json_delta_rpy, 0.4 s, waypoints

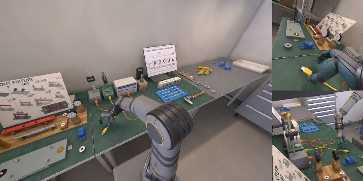R 388 172 58, -23 26 -94, 75 67 0, 46, tips 13 10 105, 20 68 105, 6 69 105. Base. Camera 17 123 595, 71 -33 -63, -42 -91 0

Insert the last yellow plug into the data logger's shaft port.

{"arm": {"position": {"x": -0.6, "y": 0.0, "z": -13.2}, "grip": 0.37, "thumb": {"thumb_x": 0.1, "thumb_y": 9.1, "thumb_z": 0.1}, "index": {"index_x": 0.0, "index_y": -8.3, "index_z": 0.0}, "middle": {"middle_x": 0.0, "middle_y": -8.8, "middle_z": 0.0}}}
